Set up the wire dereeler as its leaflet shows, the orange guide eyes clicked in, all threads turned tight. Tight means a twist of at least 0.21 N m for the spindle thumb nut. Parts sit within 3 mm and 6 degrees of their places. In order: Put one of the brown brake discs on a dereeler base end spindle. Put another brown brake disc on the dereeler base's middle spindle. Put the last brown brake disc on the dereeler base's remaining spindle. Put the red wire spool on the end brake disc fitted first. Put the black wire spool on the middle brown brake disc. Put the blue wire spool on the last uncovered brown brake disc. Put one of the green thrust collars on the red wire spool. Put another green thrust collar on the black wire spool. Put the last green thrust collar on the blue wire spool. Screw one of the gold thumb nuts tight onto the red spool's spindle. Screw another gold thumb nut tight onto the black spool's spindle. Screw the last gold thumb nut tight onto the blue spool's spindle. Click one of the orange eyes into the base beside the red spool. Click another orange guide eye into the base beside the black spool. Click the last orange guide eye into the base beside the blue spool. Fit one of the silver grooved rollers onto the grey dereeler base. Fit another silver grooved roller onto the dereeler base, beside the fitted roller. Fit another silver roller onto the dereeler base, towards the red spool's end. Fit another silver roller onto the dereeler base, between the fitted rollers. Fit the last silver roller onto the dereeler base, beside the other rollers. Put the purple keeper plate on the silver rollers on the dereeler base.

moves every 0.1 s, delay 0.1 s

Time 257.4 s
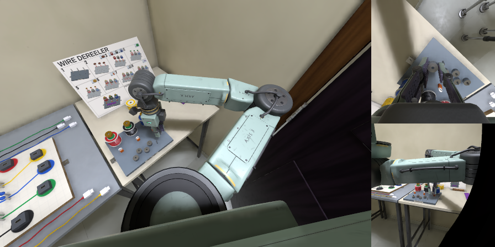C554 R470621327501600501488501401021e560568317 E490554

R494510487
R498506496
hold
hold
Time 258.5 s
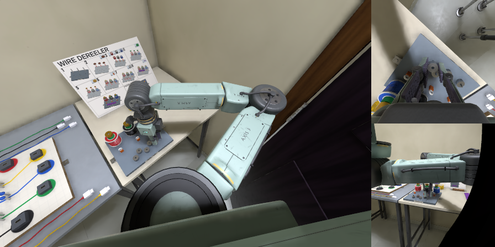C554 R468625322500600500488500401021e558569319 E490554

R500505500
R500505500
R500505500
R500505500
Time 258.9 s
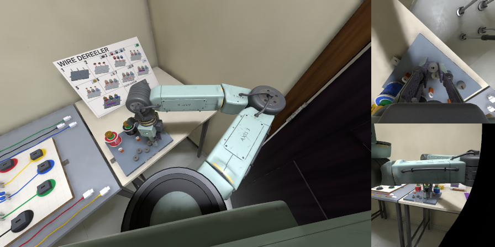C554 R468628322500600500488500401021e558570319 E490554

R500505500e501505500
R500505500e501505500
R500504500e501504500
R500504500
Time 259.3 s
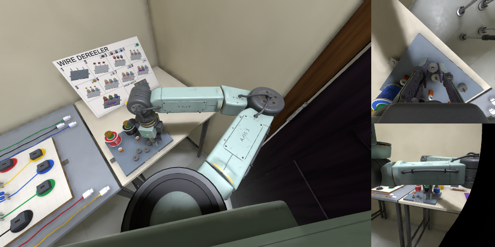C554 R468629322500600500488500401021e558572319 E490554

R500505500
R500504500500500500511
R500502500
hold
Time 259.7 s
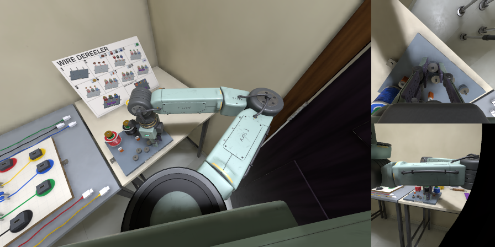C554 R468631322500600500488500401023e558572319 E490554

hold
hold
hold
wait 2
R500487500
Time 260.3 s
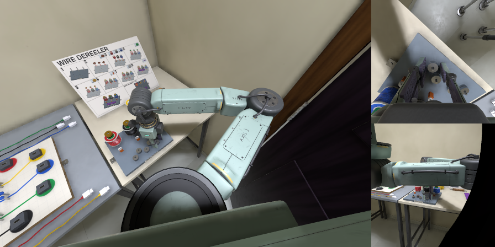C554 R468631322500600500488500401033e558572319 E490554

R500474502
R502470509500502500500
R505474520500504500521
R510482539500507500500
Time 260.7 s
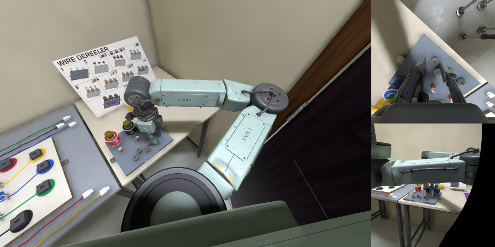C554 R468621325500600500486500401033e558568319 E490554

R513491554500510500500
R515498562500513500500
R516503563500513500500
R516507563501512500500e493506507
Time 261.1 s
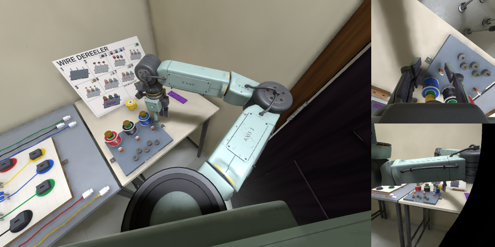C554 R474617347500600499471499404054e559566318 E490554

R515509562501512499500e490507510
R515511563501513499500
R515512562501513500500
R515513562502512500500
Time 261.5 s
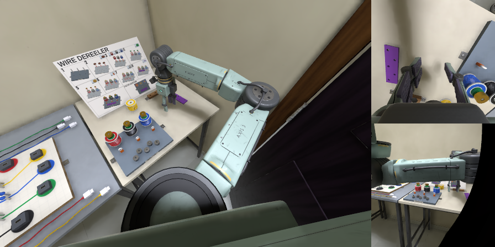C554 R480622375500600499453499412054e554569322 E490554

R514513560502512500500
R514514555501511499500
R511514546501509499500
R507513531502506500500
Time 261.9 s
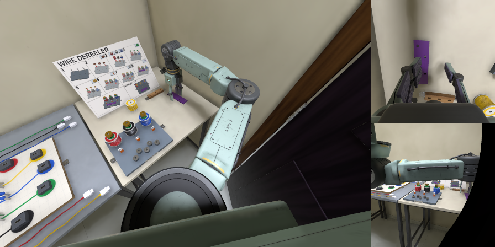C554 R486627399500600498439498421054e544571329 E490554

R504511517502503500500
R501507506
hold
hold
